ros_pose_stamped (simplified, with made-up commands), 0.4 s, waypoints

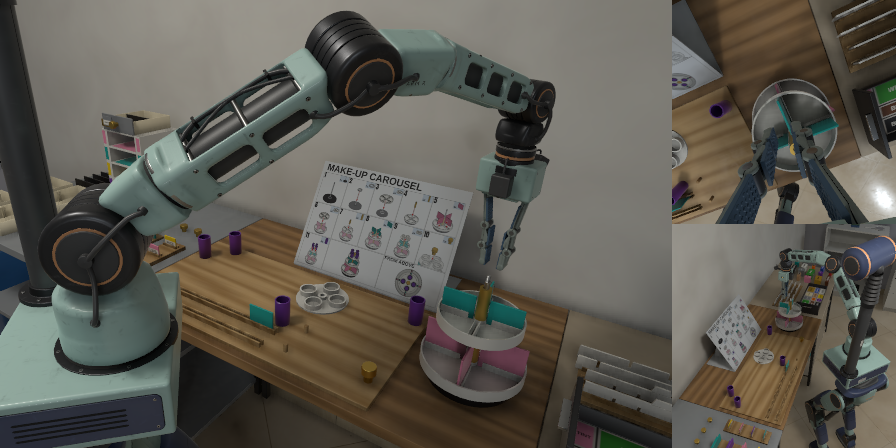R 657 101 250, 1 0 -100, 60 -80 0, 20. Base. Camera 159 -562 639, 25 88 -40, 97 -26 5
pose: {position: {x: 0.6570, y: 0.1014, z: 0.2504}, orientation: {x: -0.950, y: -0.314, z: -0.005, w: 0.001}}
gripper: {position: 0.0200}
base: {forward: 0.0000, left: 0.0000, turn_left: 0.000}

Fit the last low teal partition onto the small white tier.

pose: {position: {x: 0.5238, y: 0.1732, z: 0.2248}, orientation: {x: -0.997, y: -0.071, z: -0.004, w: -0.002}}
